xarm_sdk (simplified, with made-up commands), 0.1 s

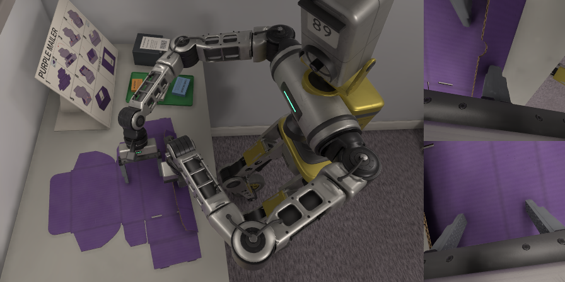R 525 -29 18, 0 44 -90, 100 -1 0, 100. L 415 41 46, 0 -1 -100, -100 2 0, 0. Base. Camera 495 419 892, -21 -50 -84, -96 27 8
right.set_servo_cartesian([525.3, -28.6, 17.8, 179.9, -26.0, 89.6])
right.set_gripper_position(772)
left.set_servo_cartesian([414.7, 40.6, 46.2, 180.0, -0.6, -90.9])
left.set_gripper_position(0)
base.move(0.0, 0.0, 0.0)

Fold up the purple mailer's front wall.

right.set_servo_cartesian([522.4, -28.8, 1.8, 179.9, -25.1, 89.8])
right.set_gripper_position(773)
left.set_servo_cartesian([425.2, 47.4, 27.3, 180.1, -0.3, -90.7])
